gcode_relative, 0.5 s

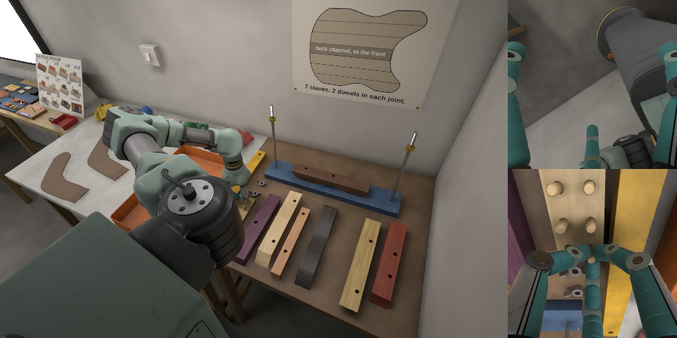R 314 -532 44, 0 0 -100, 93 -36 0, 4, tips 0 -11 146, 8 4 146, -9 5 146. L 340 177 532, 0 0 -100, 0 -100 0, 142, tips 0 82 147, 71 -41 147, -71 -41 147. Base. Camera -165 -105 787, 49 -52 -70, -80 -59 -11

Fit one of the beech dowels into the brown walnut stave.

T1 G91 G1 X-32.2 Y-24.2 Z63.9 A0.0 B0.0 C0.0 S0.0
T2 G91 G1 X0.0 Y0.8 Z-0.1
